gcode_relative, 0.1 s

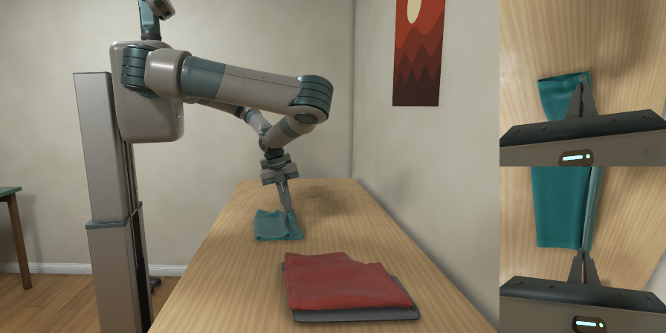R 487 -37 905, 21 -3 -98, 97 -13 21, 5. L 520 218 903, 22 -3 -98, 97 -13 22, 4. Base. Camera 264 -1111 1276, 8 98 -18, 99 -9 -4

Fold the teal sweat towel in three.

T1 G91 G1 X-8.4 Y1.3 Z-5.3 A0.0 B-0.4 C0.0 S6.2
T2 G91 G1 X-8.1 Y1.4 Z-5.7 A0.1 B-0.5 C0.0 S4.1
